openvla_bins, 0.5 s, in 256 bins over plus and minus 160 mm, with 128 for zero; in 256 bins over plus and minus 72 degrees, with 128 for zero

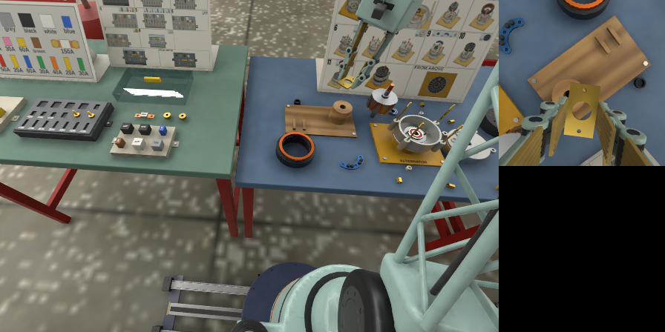R 335 -294 737, -12 59 80, -65 -65 39, 41. Base. Camera 1443, 0 -53 -85

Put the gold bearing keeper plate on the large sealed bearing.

207 147 61 132 151 155 43 128 128 128
